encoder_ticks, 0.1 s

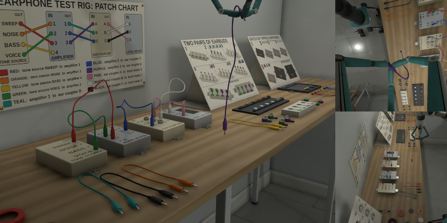R joints 155 72 -116 104 119 -116 76, 451 -454 317, -7 5 -100, 76 -64 -8, 10, tips 0 -15 165, 8 5 165, -8 4 165. Torso joints 256. Base. Camera 67 282 318, 62 -75 -25, -77 -64 0
3810,2868,725,3237,3399,733,2909,10,0,-15,165,8,5,165,-8,4,165,256,0,0,2048

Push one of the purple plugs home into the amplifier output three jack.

3809,2869,725,3236,3398,733,2907,0,0,-11,164,-5,1,157,5,1,158,256,0,0,2048
